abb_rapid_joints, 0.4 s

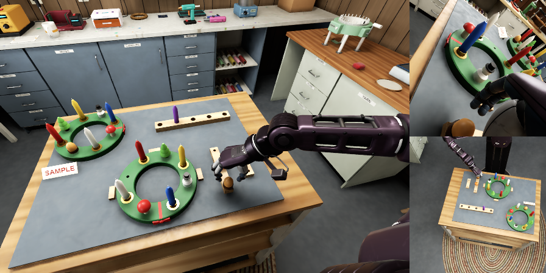R joints 98 78 -115 129 91 -40 -16, 373 -188 943, 0 0 -100, 46 89 0, 39, tips 12 13 104, 20 65 105, 6 65 105, -8 34 56, -18 32 50. Torso joints 674. Base. Head -20 46. Camera 126 -30 1401, 65 -23 -72, -33 -94 0
MoveAbsJ [98.2,77.8,-115.0,128.8,90.6,-39.7,-16.3], vmax, fine, tool0;
g_MoveTo 39.1;
Set_thumb [12.5,13.3,104.3];
Set_index [20.4,65.0,105.2];
Set_middle [5.6,65.0,105.3];
Set_ring [-8.3,33.6,55.6];
Set_little [-17.9,32.4,49.7];
Set_torso [674.3];
Set_base [0.0,0.0,0.0];
Set_head [-19.5,46.0];

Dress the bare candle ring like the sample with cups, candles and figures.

MoveAbsJ [95.0,76.9,-116.3,127.6,87.5,-36.3,-16.3], vmax, fine, tool0;
g_MoveTo 27.7;
Set_thumb [13.0,18.9,103.8];
Set_index [19.6,61.6,104.7];
Set_middle [5.1,61.6,104.8];
Set_ring [-8.3,33.8,55.3];
Set_little [-17.8,32.5,49.6];
